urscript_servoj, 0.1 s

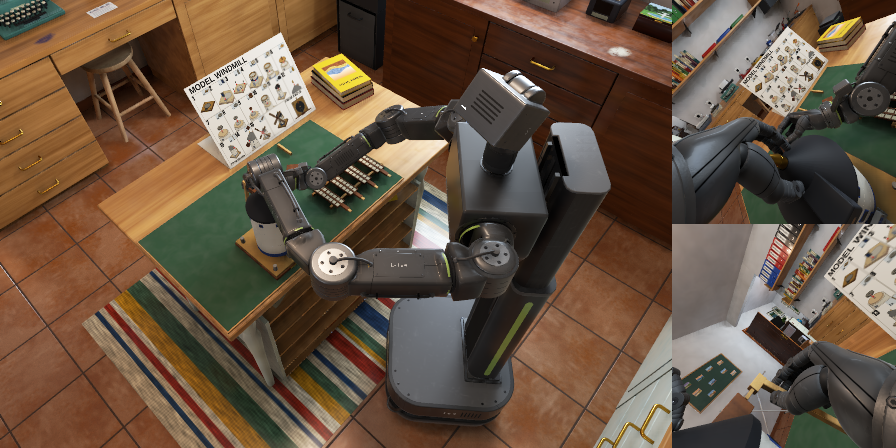R joints 45 40 -68 83 108 33 41, 660 -143 188, 61 79 13, 78 -62 10, 4, tips 13 30 105, 20 46 106, 5 48 105, -8 35 49, -18 34 45. L joints 91 12 -85 71 88 -58 1, 584 -71 252, 1 -1 -100, -53 85 -1, 40, tips 12 -13 104, 20 -65 105, 5 -67 105, -8 -35 53, -18 -33 47. Torso joints 681. Base. Camera 291 758 1226, 8 -60 -80, -100 -9 -3
servoj([0.7846, 0.7050, -1.1928, 1.4537, 1.8850, 0.5817, 0.7227]) # right
rq_move(242) # right
set_thumb([0.013, 0.030, 0.105]) # right
set_index([0.020, 0.046, 0.106]) # right
set_middle([0.005, 0.048, 0.105]) # right
set_ring([-0.008, 0.035, 0.049]) # right
set_little([-0.018, 0.034, 0.045]) # right
servoj([1.5824, 0.2085, -1.4774, 1.2417, 1.5391, -1.0192, 0.0185]) # left
rq_move(129) # left
set_thumb([0.012, -0.013, 0.104]) # left
set_index([0.020, -0.065, 0.105]) # left
set_middle([0.005, -0.067, 0.105]) # left
set_ring([-0.008, -0.035, 0.053]) # left
set_little([-0.018, -0.033, 0.047]) # left
set_torso([0.681])
set_base([0.000, 0.000, 0.0000])

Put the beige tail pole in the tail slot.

servoj([0.7776, 0.6954, -1.1849, 1.4517, 1.8965, 0.5930, 0.7310]) # right
rq_move(255) # right
set_thumb([0.014, 0.038, 0.102]) # right
set_index([0.020, 0.041, 0.104]) # right
set_middle([0.005, 0.045, 0.104]) # right
set_ring([-0.008, 0.035, 0.050]) # right
servoj([1.5731, 0.2044, -1.4840, 1.2333, 1.5389, -1.0196, 0.0140]) # left
rq_move(175) # left
set_thumb([0.015, -0.022, 0.103]) # left
set_index([0.020, -0.061, 0.105]) # left
set_middle([0.005, -0.062, 0.105]) # left
set_little([-0.017, -0.033, 0.047]) # left
set_base([0.000, 0.000, -0.0001])
